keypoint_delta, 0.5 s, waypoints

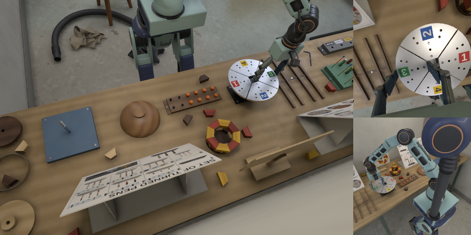R 450 730 597, 0 100 0, -94 0 -34, 91. Base. Camera 1662, 7 89 45, 100 -8 0

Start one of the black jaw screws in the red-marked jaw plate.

R500500500512500504488500496
